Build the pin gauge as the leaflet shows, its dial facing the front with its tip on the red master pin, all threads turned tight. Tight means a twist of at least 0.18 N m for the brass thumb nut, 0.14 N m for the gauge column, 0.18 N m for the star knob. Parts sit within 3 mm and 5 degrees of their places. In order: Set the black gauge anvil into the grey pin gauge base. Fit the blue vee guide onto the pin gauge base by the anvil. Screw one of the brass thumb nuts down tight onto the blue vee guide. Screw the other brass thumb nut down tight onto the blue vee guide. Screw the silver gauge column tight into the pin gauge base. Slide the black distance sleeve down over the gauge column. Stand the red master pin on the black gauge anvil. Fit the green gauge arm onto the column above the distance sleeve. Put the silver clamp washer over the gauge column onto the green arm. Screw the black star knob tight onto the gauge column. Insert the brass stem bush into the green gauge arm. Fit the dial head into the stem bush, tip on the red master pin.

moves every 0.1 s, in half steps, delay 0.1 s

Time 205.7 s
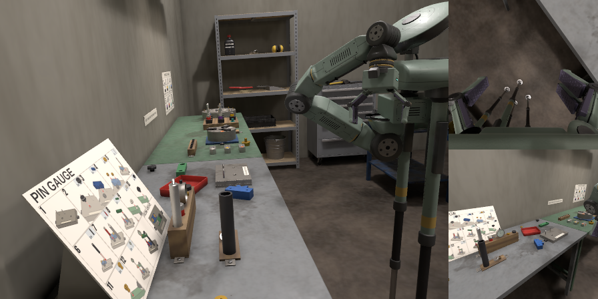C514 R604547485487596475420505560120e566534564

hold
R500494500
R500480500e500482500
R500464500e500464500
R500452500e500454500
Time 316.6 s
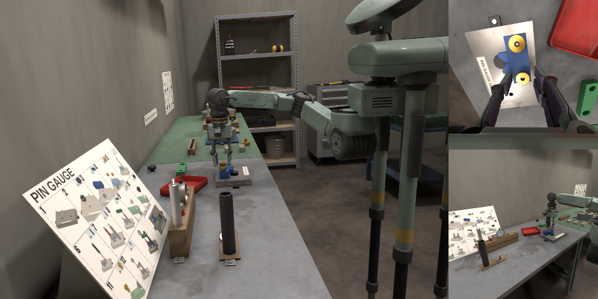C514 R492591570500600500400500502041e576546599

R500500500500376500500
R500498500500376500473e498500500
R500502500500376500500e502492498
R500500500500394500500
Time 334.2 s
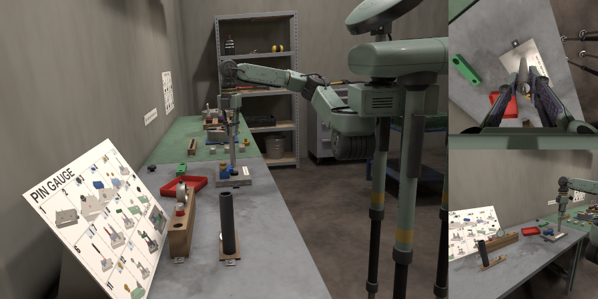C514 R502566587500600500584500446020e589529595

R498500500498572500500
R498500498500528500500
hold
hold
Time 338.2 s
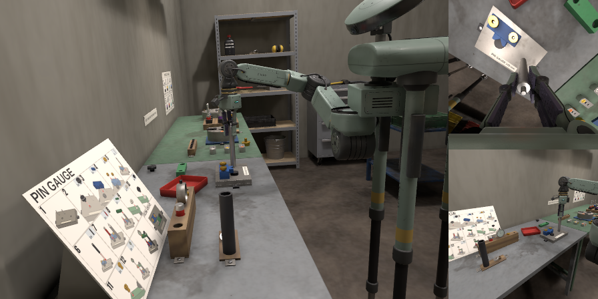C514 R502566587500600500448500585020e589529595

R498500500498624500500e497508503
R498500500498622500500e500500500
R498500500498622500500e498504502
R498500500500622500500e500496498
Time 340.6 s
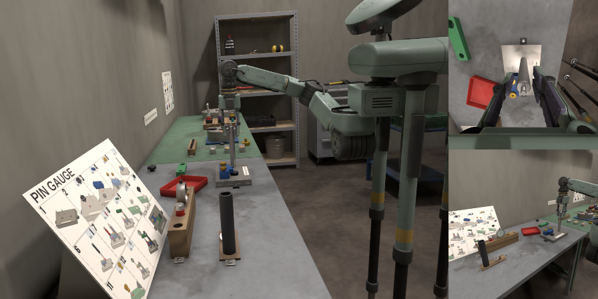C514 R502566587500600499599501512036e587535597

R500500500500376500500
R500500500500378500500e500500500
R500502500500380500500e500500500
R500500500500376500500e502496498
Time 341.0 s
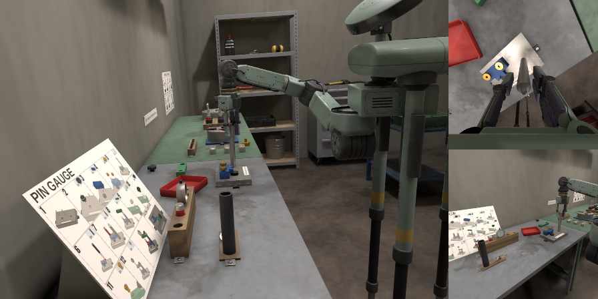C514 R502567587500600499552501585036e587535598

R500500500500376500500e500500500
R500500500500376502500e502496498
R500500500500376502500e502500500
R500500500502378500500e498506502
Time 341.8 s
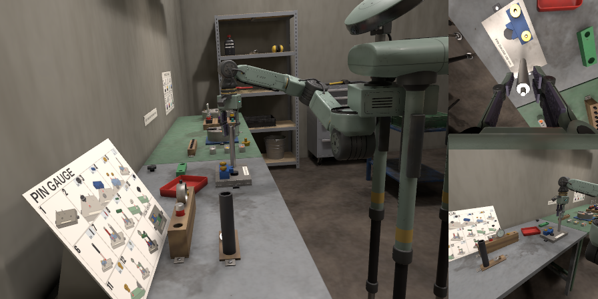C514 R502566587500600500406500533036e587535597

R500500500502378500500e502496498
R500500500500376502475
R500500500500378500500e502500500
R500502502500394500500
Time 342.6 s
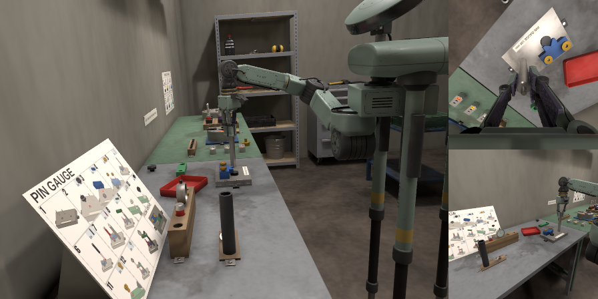C514 R502567587500600500428499431020e588533597

R498500500498622500500e504484493
R498500500498620500500e498500500
R498500500500622500500e500502500
R498500498500622500500e498502502
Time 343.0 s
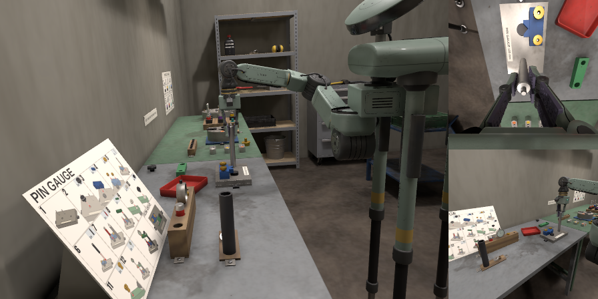C514 R502567587500600499401500512020e589529595

R498500500500622500500e502496498
R498500500498624500500e498500500
R498500500498622500500e500496498
R498500500498620500500e497506503
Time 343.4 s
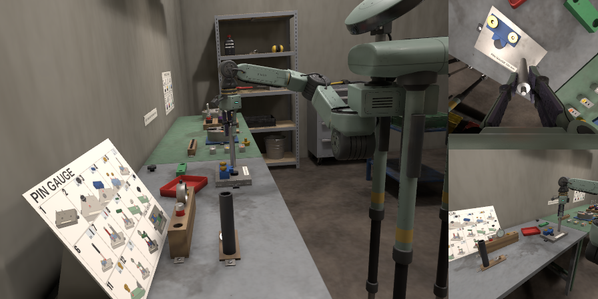C514 R502567587500600500449500586020e589529595

R498500500498620500500e498500500
R498500500498622500500e498506502
R500500500498624500500e500496498
R500500500498624500500e500504502
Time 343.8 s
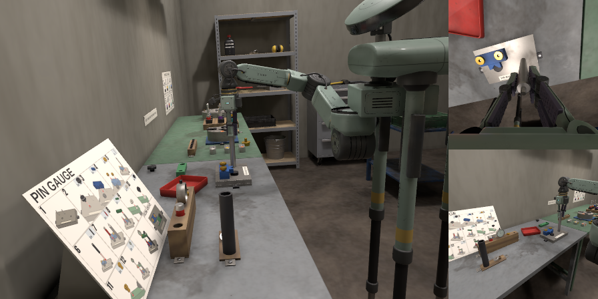C514 R502567587500600500534500594020e589529595

R500500500498622500500e502500500
R500500500498622500500e497508503
R500500500498622500500e500500500
R500500500500624500500e500504502
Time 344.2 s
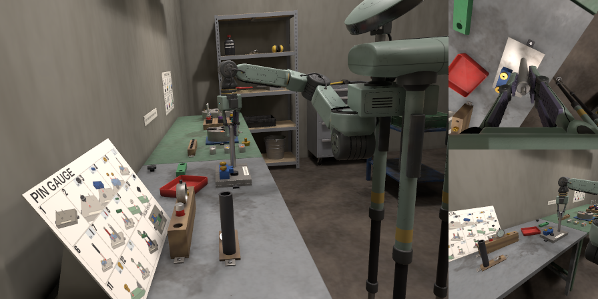C514 R502567587500600500595500532020e589529595

R500500500500624500500e502496498
R500500500500624500500e500500500
R500498498498620500500e500500500
R500498498498612500500e503492497
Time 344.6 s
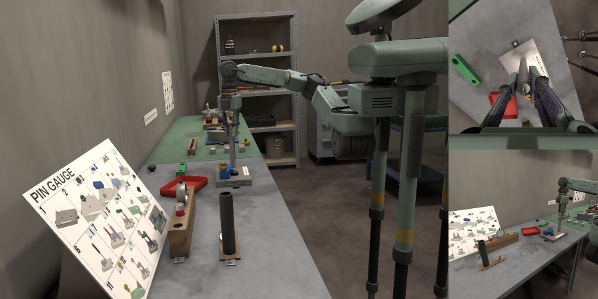C514 R502567587500600500584500446020e589529595

R500498498498574500500
R500498498500530500500
hold
hold
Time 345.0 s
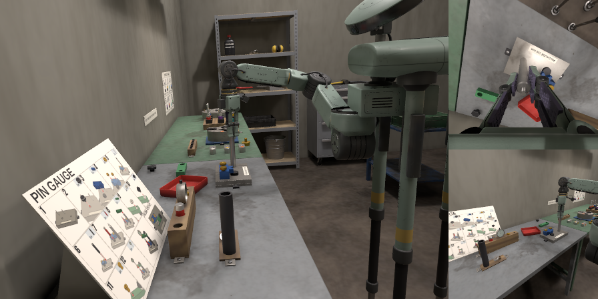C514 R502567587499600500543500410020e590527595

R500498498500448500516
R500498498500398500500
R500500498500378500500
R498500500500378500500
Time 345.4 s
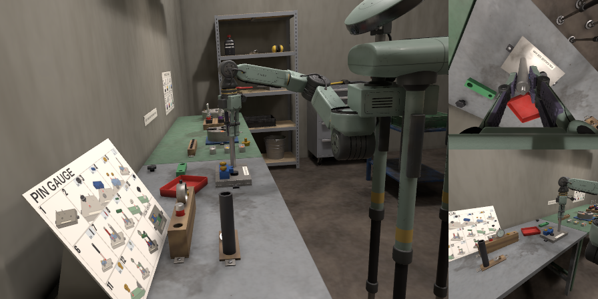C514 R502567587500600499572500430025e589530596

R498500502500378500500e490518506
R500500502502378500500e497510503
R502500500502376500500e504496499
R500500498500376500500
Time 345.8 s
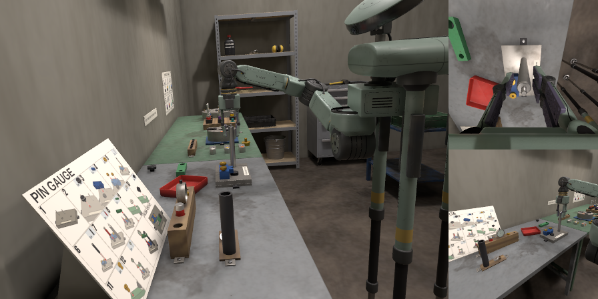C514 R502567587500600499599500512036e587535597

R500500500500378500500e502496498
R500502500500378502500
R500500500502376502500e504494499
R500500500500378500500e502496498
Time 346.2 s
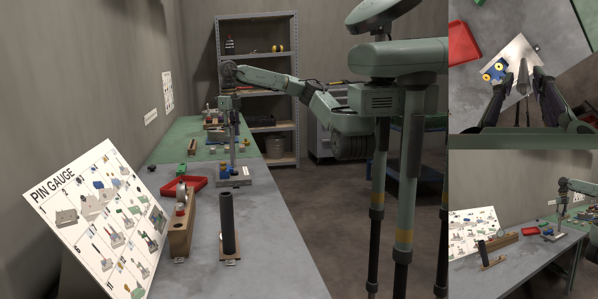C514 R502567587500600499552501585036e587535598

R500500500502378500500e503492497
R500500500500378500500e500502500
R500500500500376500500e498504502
R500500500500380500500e500504502
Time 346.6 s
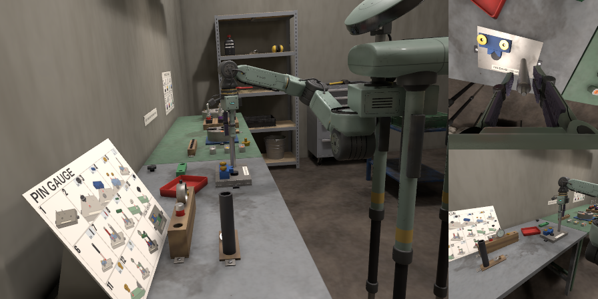C514 R502567587500600500465500594036e587534597

R500500500502380502500e502498500
R500500500502378502500e502496498
R500500500500378500500e500496498
R500500500500378500500e498498500
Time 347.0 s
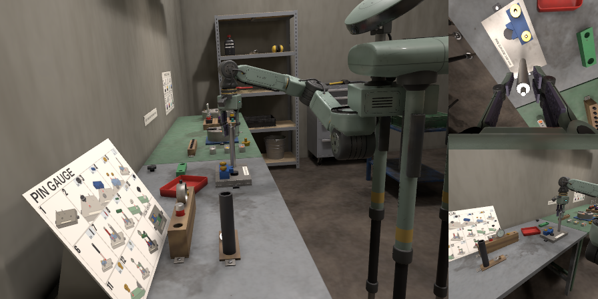C514 R502567587499600500405499532036e587535597

R500500500502380500500e495508503
R500500500502376500475e500500500
R500500500500376500500e498500500
R500498502500392500500e503490497
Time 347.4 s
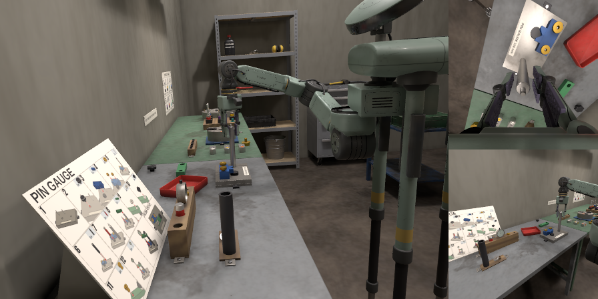C514 R502567587500600500416499446035e587535598

R500500500500476500500
R498500500500568500500
R498500498500614500500
R498500500500622500500e509476490
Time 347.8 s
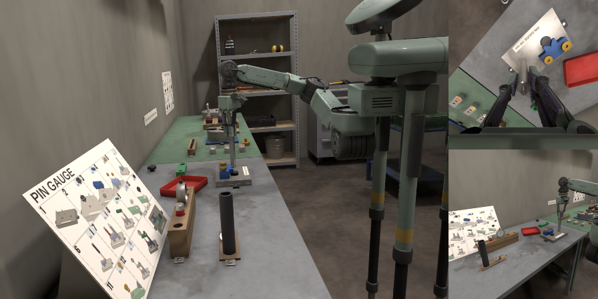C514 R502567587500600499428499430020e588532596

R498500500500624500500e501492496
R498500500500622500500e498502502
R498500500498622500500e498502502
R498500500498620500500e498500500
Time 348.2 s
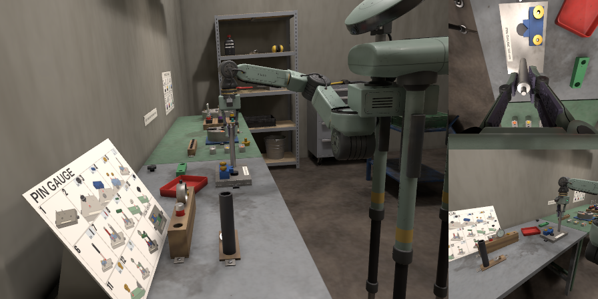C514 R502567587500600500401500513020e589529595

R498500500500622500500e498506502
R498500500500622500500e498500500
R498500500498622500500e498502502
R498500500498624500500e500496498
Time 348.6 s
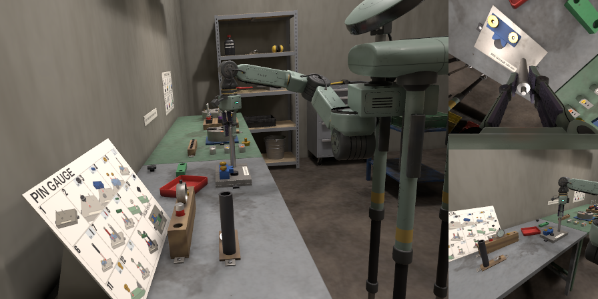C514 R502567587499600500447500585020e589529595

R498500500498624500500e498500500
R500500500498622500500e500500500
R500500500498622500500e497508503
R500500500498622500500e500500500
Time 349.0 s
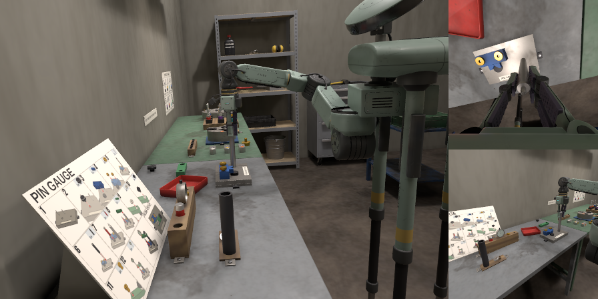C514 R502567587500600500534500594020e589529595

R500500500498622500500e498504502
R500500500498622500500e502496498
R500500500498622500500e500504502
R500500498500622500500e500504502
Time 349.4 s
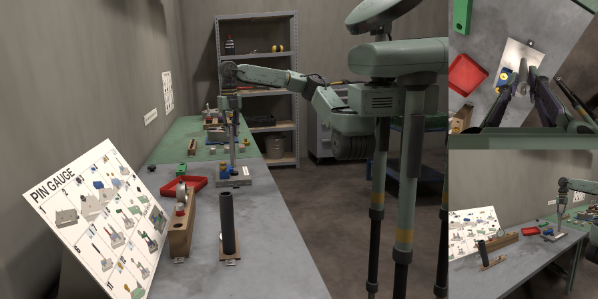C514 R502567587500600500595500532020e589529595

R500500498500622500500e498504502
R500500500498622500500e500494498
R500500500498622500500e500494498
R500500498498616500500e503492497
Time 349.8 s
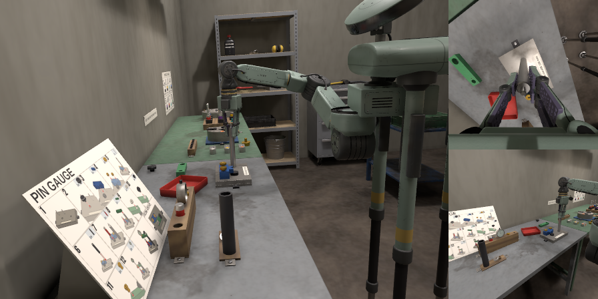C514 R502567587500600500584500446020e589529595

R500500498498574500500
hold
hold
hold
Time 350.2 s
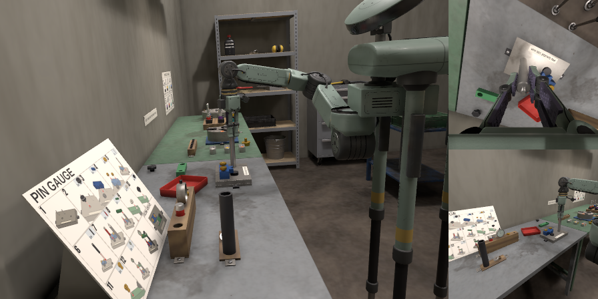C514 R502567587499600500544500410020e590528595

R498500498500450500516
R498500498500400500500
R500500498500380500500
R500500502500376500500
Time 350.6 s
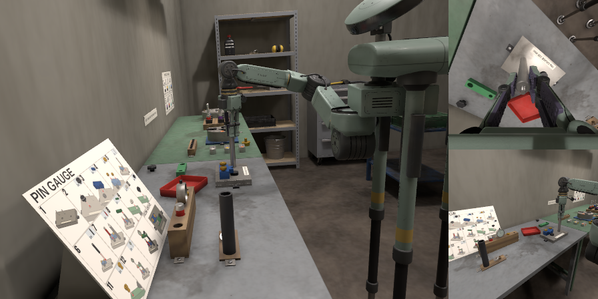C514 R502567587499600500571500430025e589530596

R500500500500376500500e490518506
R500500500500378500500e495510503
R502500500502376500500e502494498
R500500500502378500500
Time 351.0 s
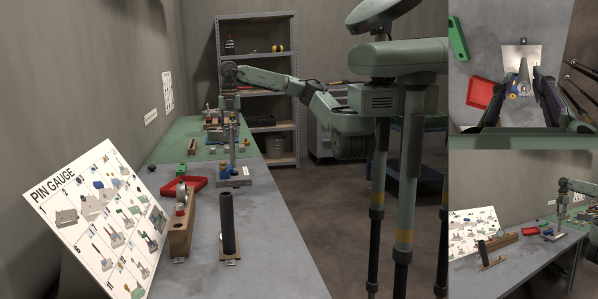C514 R502567587500600499599501513036e587535598

R500500500502376500500e500500500
R500500500500378500500e500502500
R500500500500378500500e503492497
R500500500500376500500e500500500
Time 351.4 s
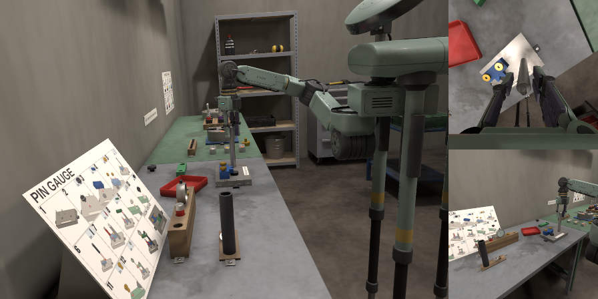C514 R502567587500600500553500585036e587535598

R500500500500380500500e502496498
R500500500500378500500e500502500
R500500500502378502500e502500500
R500500500500378502500e500502502
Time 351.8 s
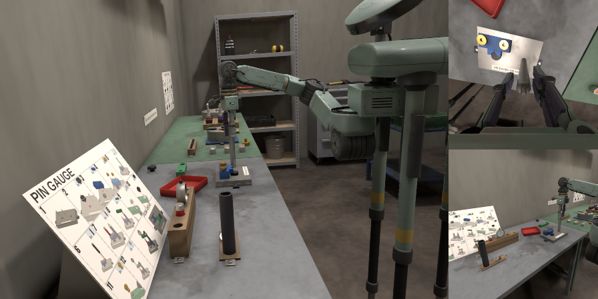C514 R502567587500600499466501594036e587535597

R500500500500378500500e500500500
R500500500502378500500e498498500
R500500500502378500500e498506502
R500500500500376500500e500500500
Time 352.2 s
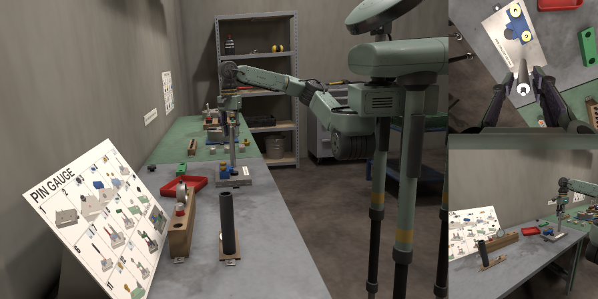C514 R502567587500600500405500533036e587535598

R500500500500378500500e498502500
R500498500500378500475e502494498
R500500500500378500500
R500500502502394502500e502492498
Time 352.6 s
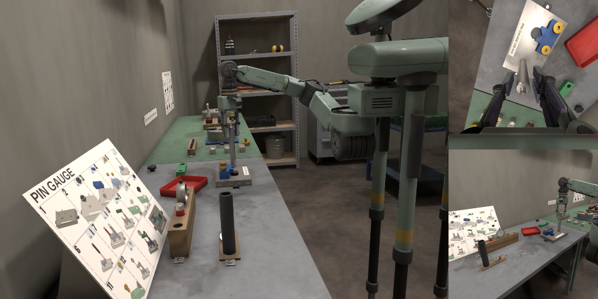C514 R502567587500600499416500446036e587535598

R498502500500478500500e512474491
R500498500500566500500
R498498498500614500500e509474490
R500498498500624500500
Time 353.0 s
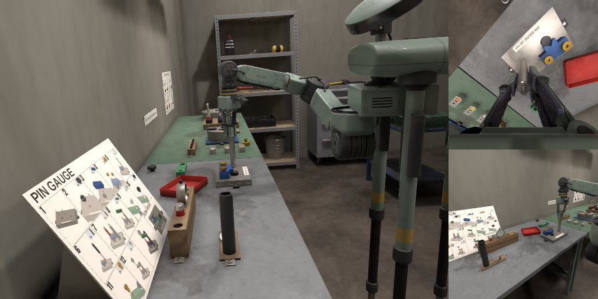C514 R502567587500600499429499430020e588531596

R498498498498624500500e503492497
R498498498498622500500e498504502
R498498498498622500500e498504502
R498498498500624500500e500496498
